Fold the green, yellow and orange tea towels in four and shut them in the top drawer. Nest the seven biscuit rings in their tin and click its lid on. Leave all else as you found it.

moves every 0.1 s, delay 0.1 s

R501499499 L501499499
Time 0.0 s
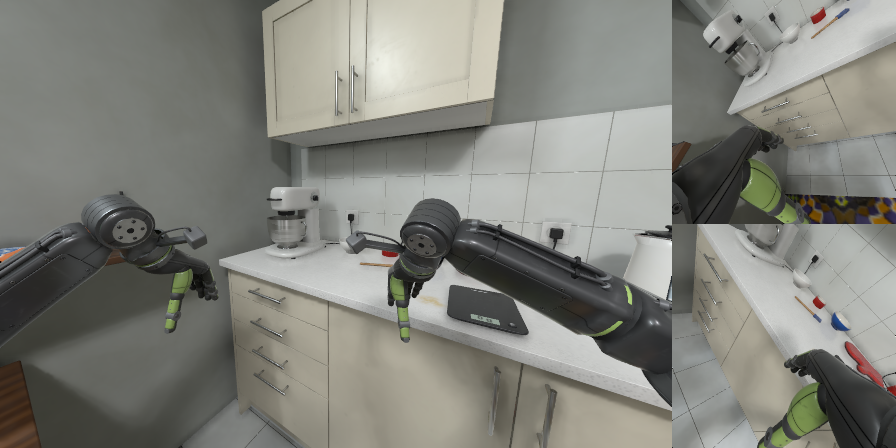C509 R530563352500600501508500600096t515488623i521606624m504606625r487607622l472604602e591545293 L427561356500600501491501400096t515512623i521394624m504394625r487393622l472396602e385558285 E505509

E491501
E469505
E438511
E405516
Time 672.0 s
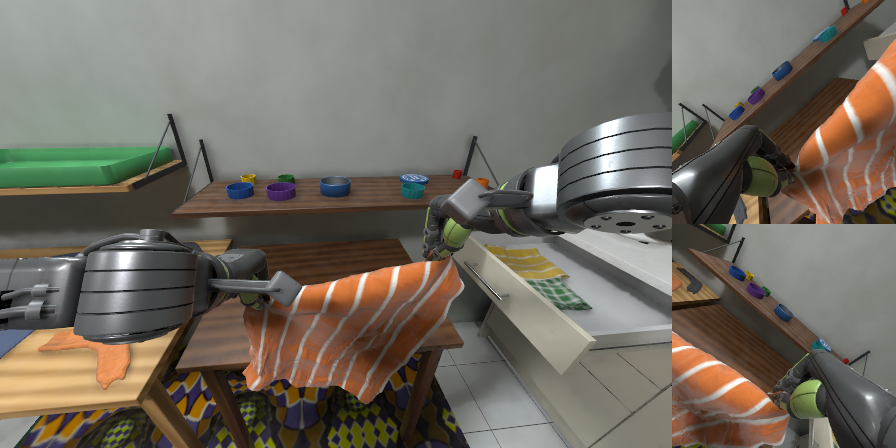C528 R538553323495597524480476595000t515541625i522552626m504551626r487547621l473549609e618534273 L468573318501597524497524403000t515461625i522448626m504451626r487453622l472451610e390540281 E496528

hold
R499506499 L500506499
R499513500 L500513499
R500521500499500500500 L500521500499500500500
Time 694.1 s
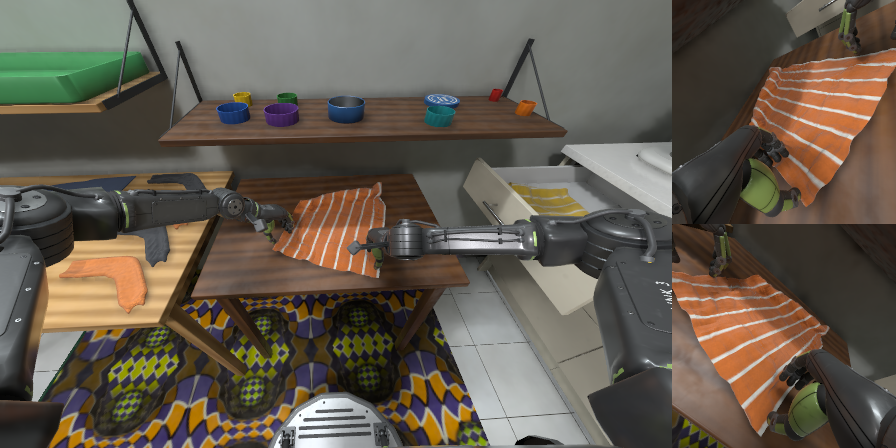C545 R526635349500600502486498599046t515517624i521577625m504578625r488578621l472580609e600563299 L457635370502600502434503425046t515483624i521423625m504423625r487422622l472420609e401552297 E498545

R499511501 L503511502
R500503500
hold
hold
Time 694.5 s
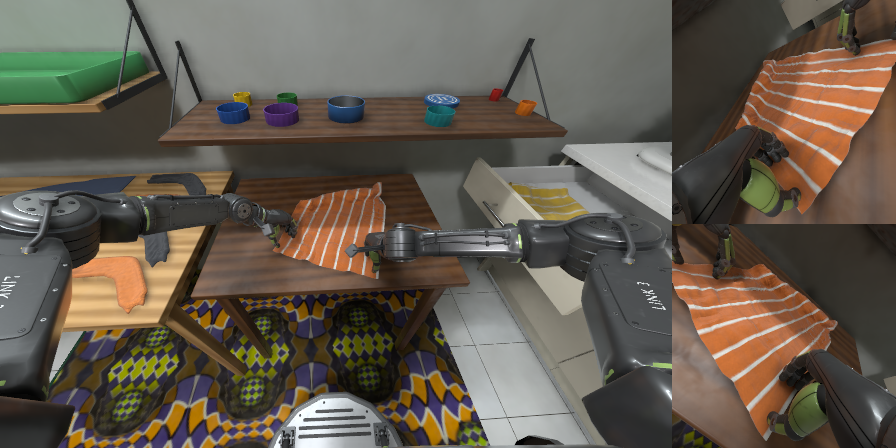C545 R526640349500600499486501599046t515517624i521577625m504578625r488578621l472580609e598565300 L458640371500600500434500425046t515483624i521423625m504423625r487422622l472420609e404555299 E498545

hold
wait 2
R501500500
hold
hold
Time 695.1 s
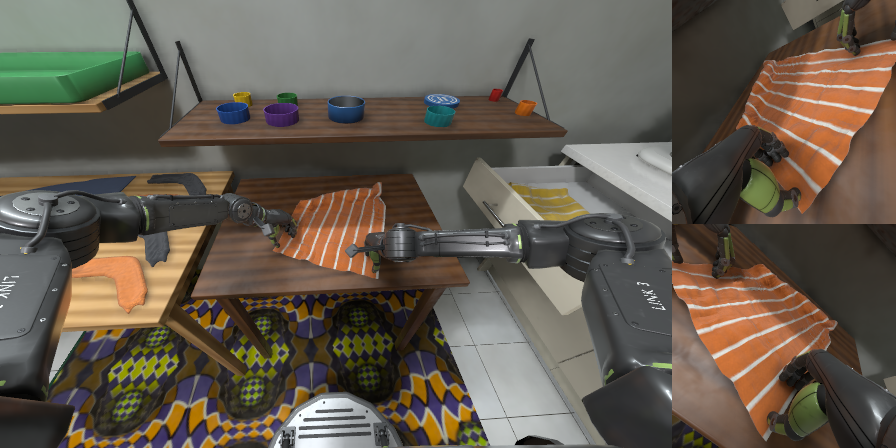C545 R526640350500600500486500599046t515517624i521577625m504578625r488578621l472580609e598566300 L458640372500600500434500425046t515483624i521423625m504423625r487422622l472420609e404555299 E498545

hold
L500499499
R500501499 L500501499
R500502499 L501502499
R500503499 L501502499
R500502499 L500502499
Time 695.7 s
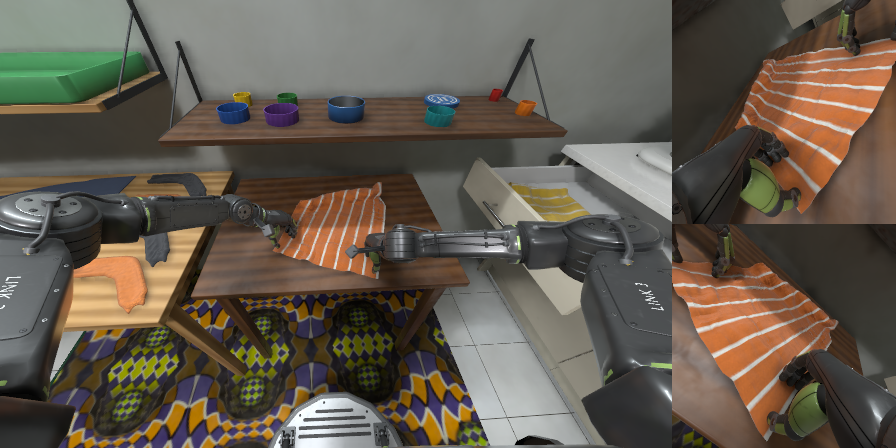C545 R526641350500600500486500599046t515517624i521577625m504578625r488578621l472580609e598566300 L458641372500600500434500425046t515483624i521423625m504423625r487422622l472420609e404556299 E498545

R500502498 L500502499
R500503498 L500502499
L500503498
R500503499
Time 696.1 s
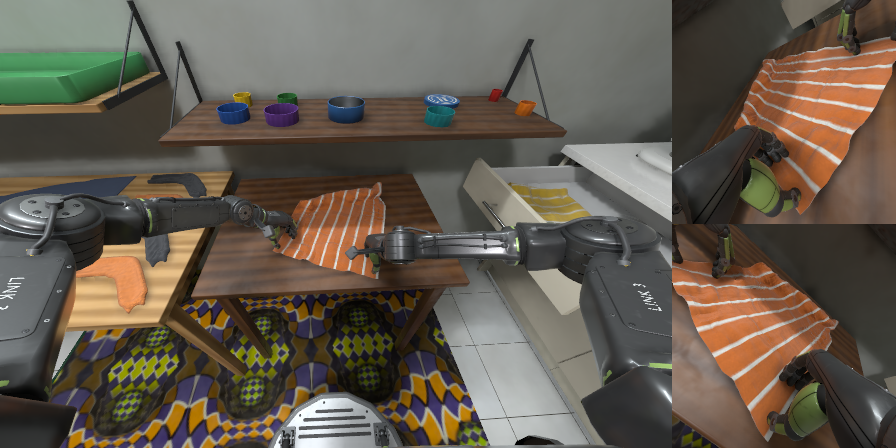C545 R526642350500600500486500599046t515517624i521577625m504578625r488578621l472580609e598567300 L458642372500600500434501425046t515484624i521423625m504423625r487422622l472420609e404557300 E498545

Rm500499500 L500504499i500499500m500500501
hold
hold
R500503498t500505500i500495500m500495500r500495500l500495500 Lt500495500i500505500m500505500r500505500l500506500
hold
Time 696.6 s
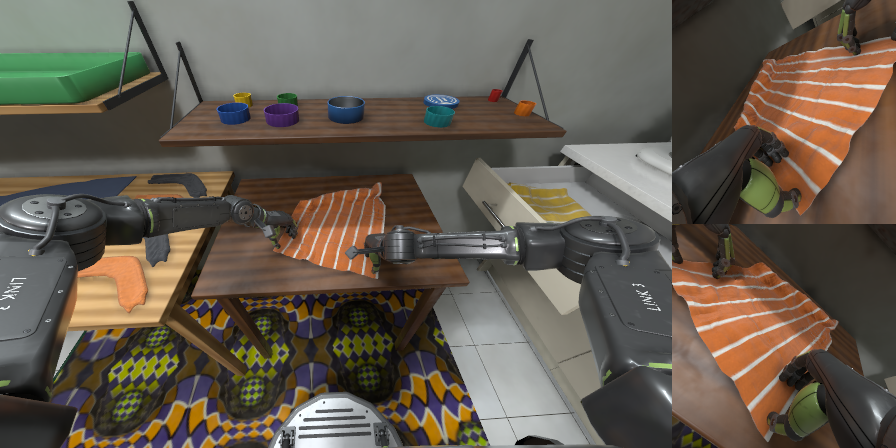C545 R526642351500600500486500599046t515516624i521577625m504577625r488578621l472580609e598567301 L458642373500600500434501425046t515484624i521423625m504424625r487422622l472420609e405557300 E498545

Rr500495500l500495500 L499503498i500505500m500505500r500505500l500505500
Rt500504500i500495500m500496500r500495500l500495500 Lt500495500i500505500m500504500r500505500l500505500
Rt500504500m500496500r500495500l500495500 L500503498i500505500m500504500r500505500l500505500
Rt501505500i500495500m500496500r500495500l500495500 Lt500495500i500505500m500504500r500505500l500505500
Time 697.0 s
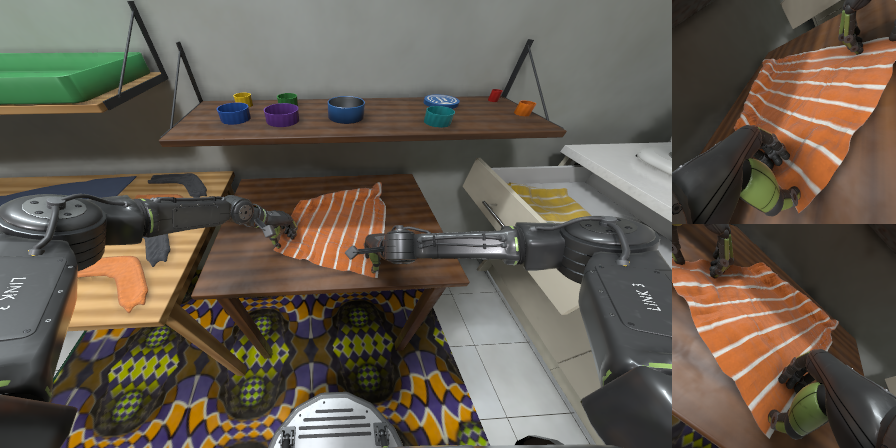C545 R526642350499600500486500599038t514519624i521572625m504572625r488572621l472574609e598567301 L458642372500600500434500425038t515482624i521429625m504429625r487429622l472427609e405557300 E498545

Rt501505500i500495500m500496500r500495500l500495500 Lt501500500i500505500m500504500r500505500l500505500
Rt501506500i500495500m500496500r499495500l500495500 Lt500501500i500505500m500504500r500505500l500505500
R501502499t500506500i500495500m500496500r499495500l500495500 Li500505500m500504500r500505500l500505500
Rt500506500i500495500m500496500r500495500l500495500 Li500506500m500504500r500505500l501505500
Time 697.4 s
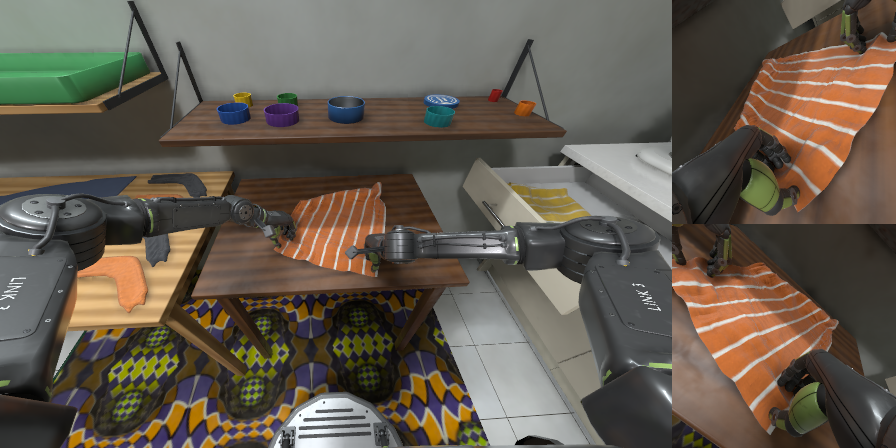C545 R526642350499600500486500599030t515522625i521568625m504568625r488566622l472568609e598567301 L458642372500600500434500425032t515481624i521434625m504434625r487434622l472433609e405557300 E498545

Rt500506500i500495500m500496500r500495500l500495500 Li500506500m500504500r500505500l501505500
Rt500506500i500495500m500496501r500495500l501495500 Li500506500m500504500r500505500l500505500
R501503498t500507500i500494500m500496501r500495500l501495500 Li500506500m500504500r500505500l500505500
Rt501507500i500494500m500495500r500495500l500495500 Li500507499m500504500r500505500l500505500
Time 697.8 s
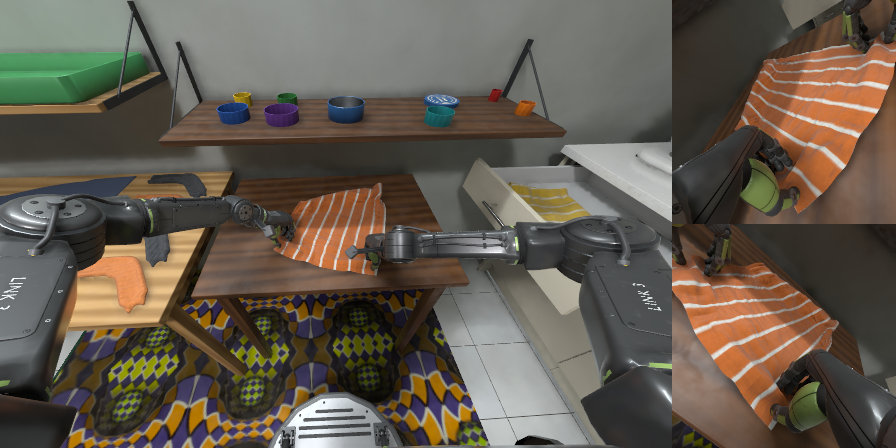C545 R526642350499600500486500599019t514528625i521561626m504562625r487559622l472561609e598567301 L458642372501600501434501425027t514482624i521441626m504440625r487441622l473440609e405557300 E498545

R501503499t501507500i500494500m500494500r500495500l500495500 Li500507499m500504500r500506500l500505500
Rt501508499i500493499m500494499r500495500l500495500 Li500506499m500504500r500506500l500505500
R501502499t501509499i500493499m500494500r500495500l500495500 Lt501500500i500505499m500504500r500506500l500505500
Rt500508499i500494499m500495500r500495500l500495500 Li500505499m500504500r500505500l500505500
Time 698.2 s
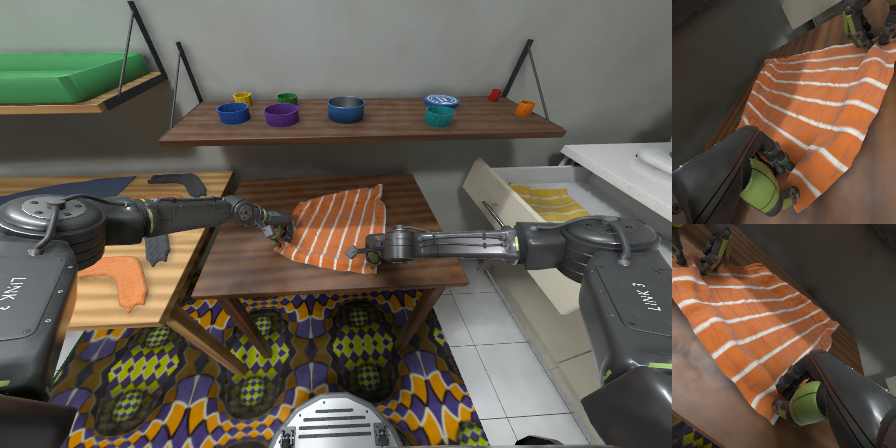C545 R526642350499600500486500599005t515535625i521554626m504556625r487553622l472554609e598567301 L458642372501600500434501425020t514481624i521447625m504445625r487448622l472446609e405557300 E498545

Rt500502499i500494499m500495500r500496500 Lm500504500
R501503499m500494499 Lm500504500
Rt501511497m500497498 Li500502500m500504501
Rt502525492i499490496m501496497 Lt501493500i500498500m500499500
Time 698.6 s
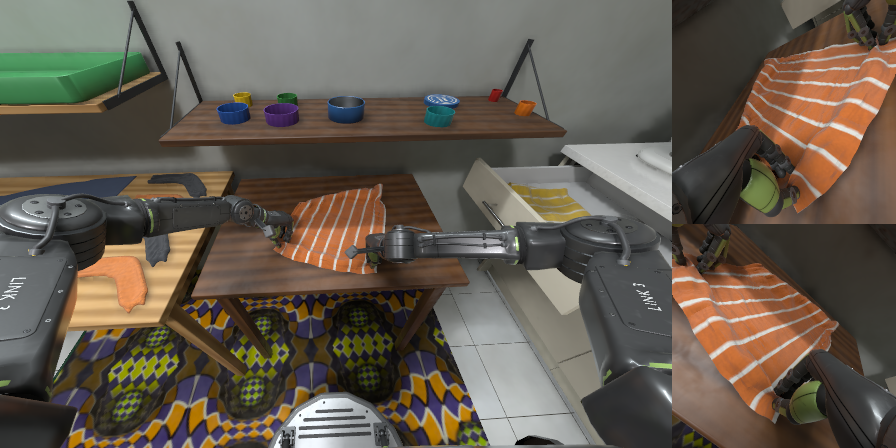C545 R526642350499600500486500599001t515535625i521551626m504551626r487547622l472549609e598567300 L458642372500600500434500425015t515481624i521452625m504450625r487453622l472451609e405557300 E498545

Rt504536485i498485493m501493496 Lt501481497i499505498m500502499
Rt504537482i497482491m501491495 Lt503469492i498511495m500505497
Rt504536482m501490495 Lt504465488i498516493m501508496
R501502499 Lm501508496
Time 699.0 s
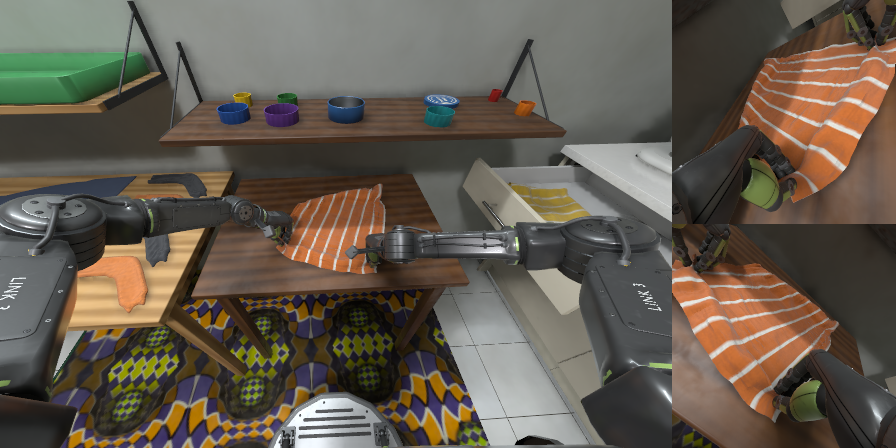C545 R526642350499600500486500599000t515539625i522552626m503552626r487547622l472549609e598567301 L458642372500600500434500425001t515469623i519454624m504452624r487453622l472451609e405557300 E498545

L499503499t504471488i500516492m501509496
Lt503470488m500510496
R500503499 Lt503470487m499510496
hold
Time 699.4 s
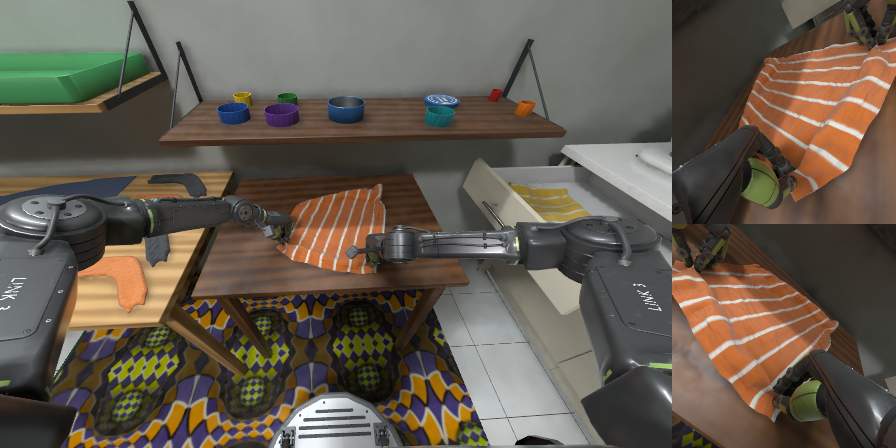C545 R526642350500600500486500599000t516539625i523552626m504552626r487547622l472549609e598567300 L458642372500600501434501425000t516468623i521455624m507453624r487453622l472451609e405557300 E498545

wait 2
Lt503469487
hold
R501502498
hold
L500503497
R500503499
hold
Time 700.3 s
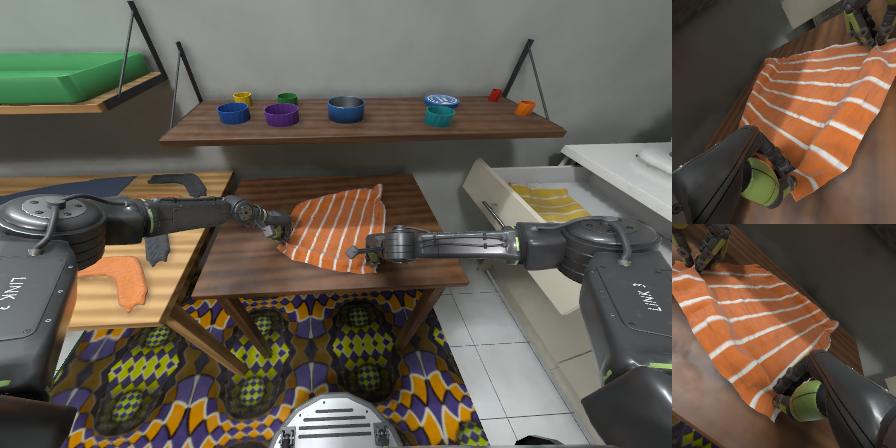C545 R526642350500600500486500599000t516539625i523552626m504552626r487547622l472549609e598567300 L458642372500600501434501425000t516468624i521455624m508453625r487453622l472451609e405557300 E498545

hold
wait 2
R501497497500499500500 L500498495500500500500
R502490496501499500500 L500491492500498499500
R503481495503498500500 L501482490501497499500
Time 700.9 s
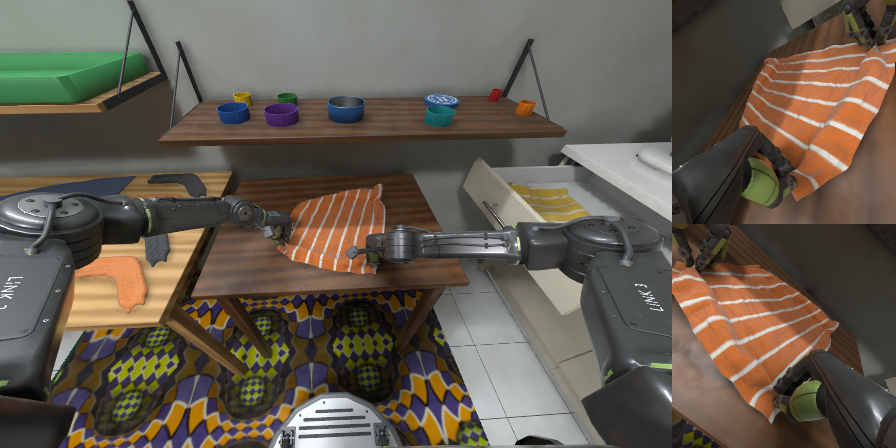C545 R526641349500600500485500599000t516539625i523552626m504552626r487547622l472549609e598566300 L458641371500600501434501425000t516468624i521455624m508453625r487453622l472451609e404556299 E498545

R504475493504497500500 L502475487502496498500e490478493
R506472492504497500500 L504471484503495498500e487479490
R506471492503496501500 L504471482503494498500e484483487
R506471492503496501500 L505471482503494497500e480492484
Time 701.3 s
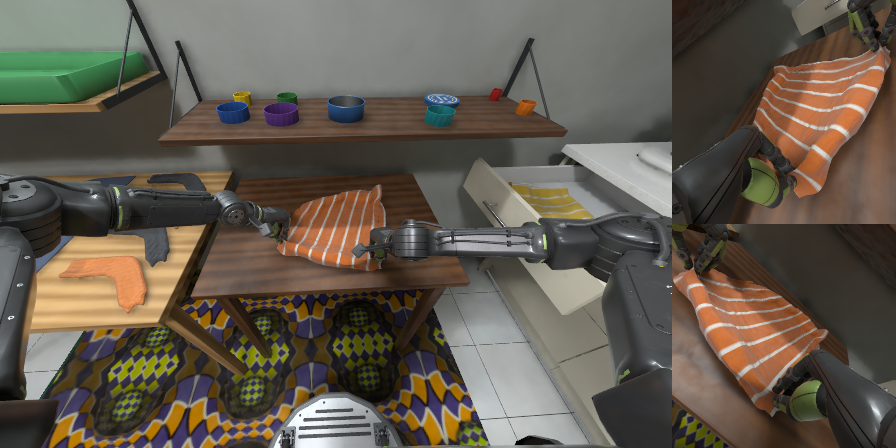C545 R528632347500600505482495598000t516539625i523552626m504552626r487547622l472549609e603562297 L459632367502600504438504421000t516468624i521455624m508453625r487453622l472451609e400547296 E498545

R507472492504497501500 L504472482503494497500e478503483
R507471492504497501500 L504471482503494498500e480502483
R507471492504496501500 L504471482503494498500
R507471492504496501500 L504471483503494498500
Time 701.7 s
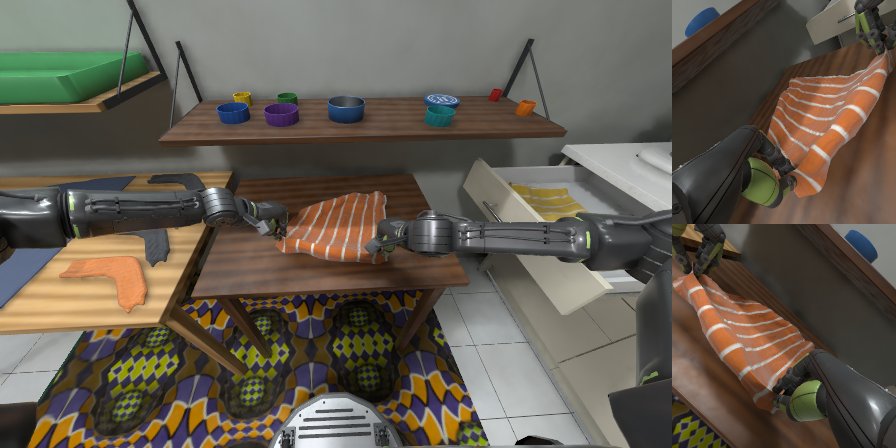C545 R531618344497599511476489596000t516540625i523552626m504552626r487547622l472549609e610557292 L461618359506599510447511416000t516468624i521455624m508453625r487453622l472451609e391545289 E498545

R506471492504497501500 L504471483503494498500
R506471492503497501500e511485487 L504471483503495499500
R505471492503497501500 L504471484503495499500
R505470492503498501500 L503470485503495498500
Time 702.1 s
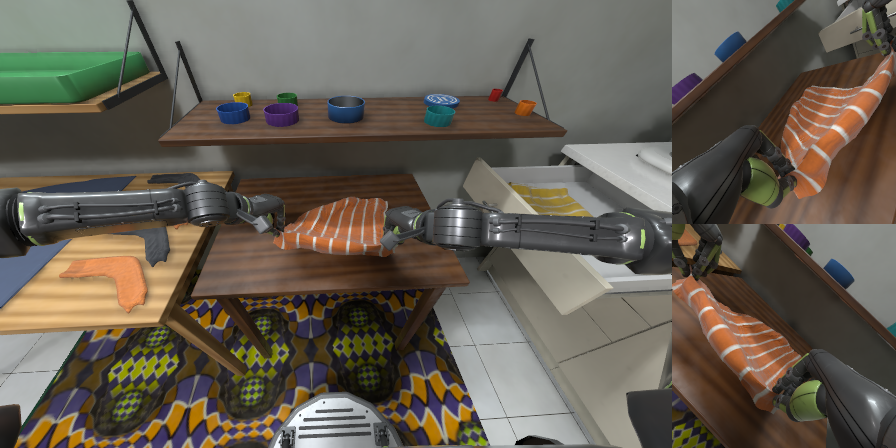C545 R534606341495599516471483594000t516540625i523552626m504552626r487547622l472549609e615552286 L462606352507599515455517412000t516468624i521455624m508453625r487453622l472451609e386543283 E498545

R505471492503498501500 L503471484502496498500
R505470492503498501500 L503470485502496499500
R504469492503498501500 L503470485503496499500e496487491
R504470493503499501500 L503470485503496499500
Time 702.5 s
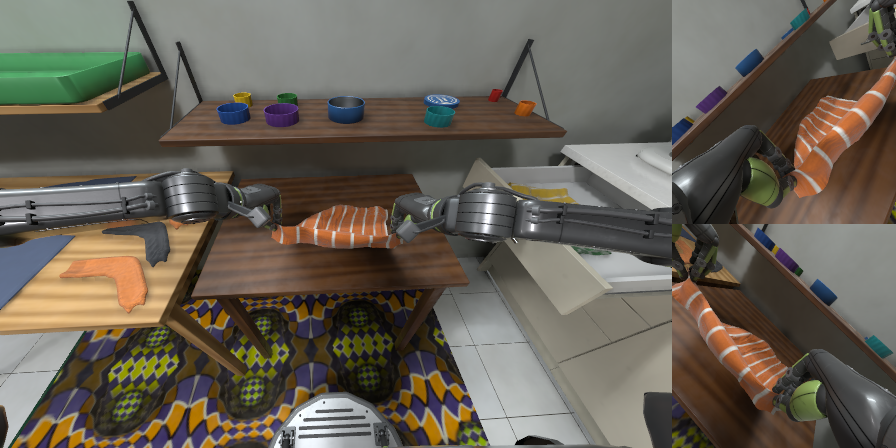C545 R536594338493598521469478592000t516540625i523552626m504552626r487547622l472549609e619548280 L464594346508598520461522410000t516468624i521455624m508453625r487453622l472451609e383540279 E498545

R504470492503499501500 L503470485503496499500
R504470492503499501500 L503470486503497499500
R503469493503498501500e506489488 L502470486502497499500
R503469493503498501500 L502469486502497499500
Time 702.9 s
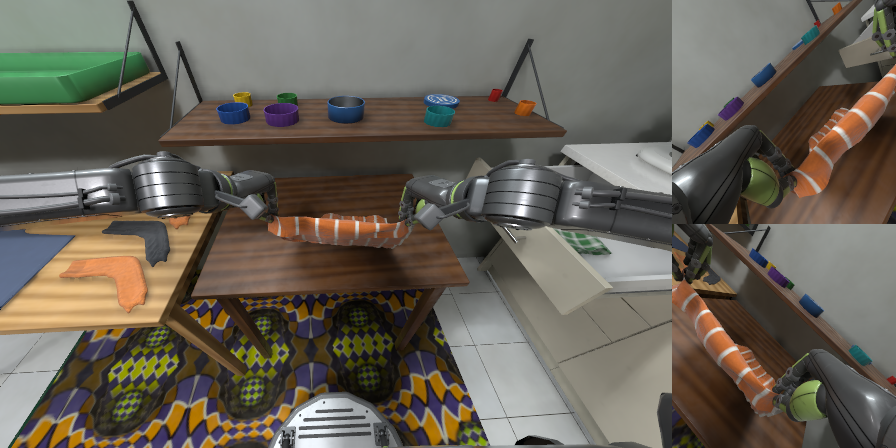C545 R538581335491596525467474591000t516540625i523552626m504552626r487547622l472549609e622544275 L465581340509596525467527410000t516468624i521455624m508453625r487453622l472451609e381535275 E498545

R503469492503499501500 L502469486503497499500
R503469492502499501500 L502469487503497499500
R502469492502499501500 L502468488503497499500e501484492
R502469493503499502500 L501468488503498499500
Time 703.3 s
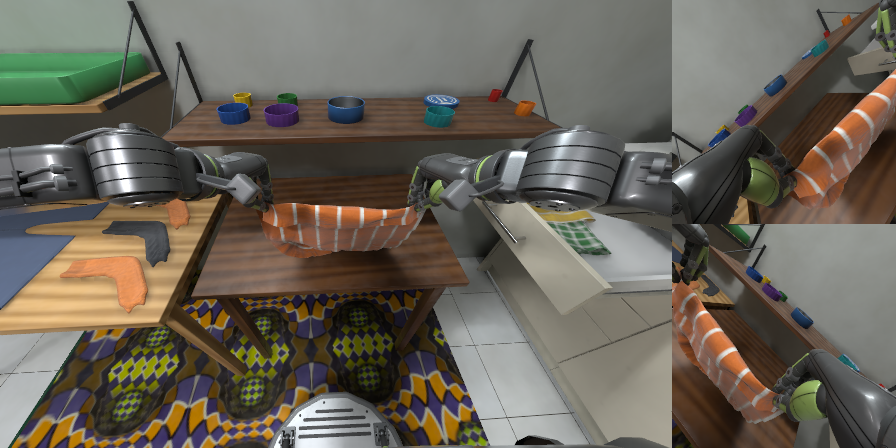C545 R539568333489595528466470589000t516540625i523552626m504552626r487547622l472549609e624540271 L466568335510595530472531409000t516468624i521455624m508453625r487453622l472451609e381530272 E498545

R502469493503499502500 L501469488502498500500
R502468492503499501500 L501469488502498500500
R501467492503499501500 L501468489503499499500
R501468492502499501500 L501468490503499499500
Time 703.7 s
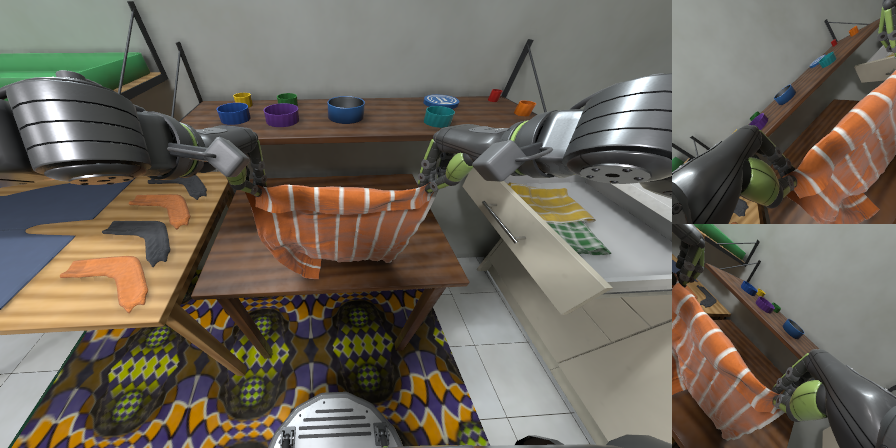C545 R540554330487594533465465587000t516540625i523552626m504552626r487547622l472549609e625538268 L466555330509594533474535410000t516468624i521455624m508453625r487453622l472451609e381524269 E498545

R501468492502499501500e499489495 L500468490503499499500e502486490
R501468493503499501500e499488494 L501468489503499499500
R500469492503499501500 L501468489
R501471493502499501500 L500471490502499500500
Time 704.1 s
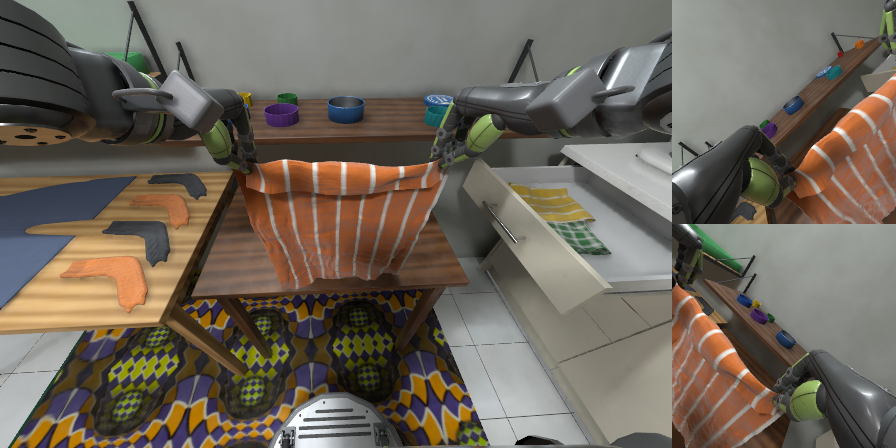C545 R540541327485592536464461585000t516540625i523552626m504552626r487547622l472549609e625533266 L467541326510592538476539411000t516468624i521455624m508453625r487453622l472451609e382518265 E498545

R501474494502500501500 L500474492502499500500
R500479495502500500500 L500479494502499499500
R500484496 L500484495
R500491498 L500491496501500500500
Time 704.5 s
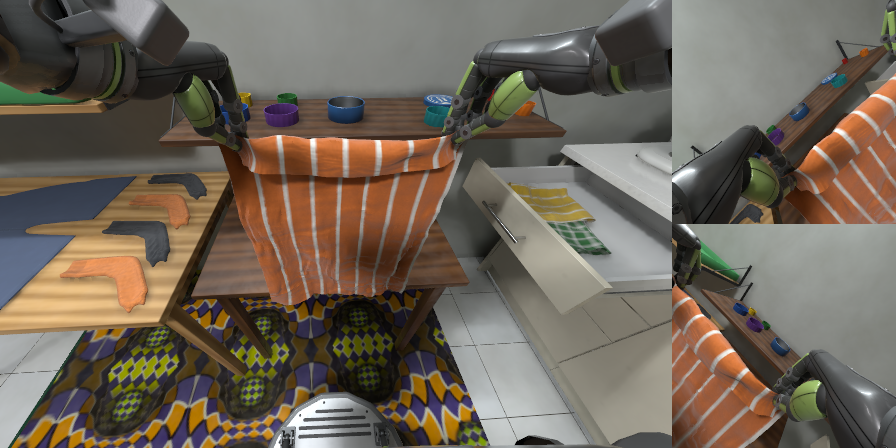C545 R540531325484591538464459584000t516540625i523552626m504552626r487547622l472549609e624530265 L467532323510591540478541412000t516468624i521455624m508453625r487453622l472451609e383515263 E498545

R500496499501500501500
hold
R500500499500500500500
hold
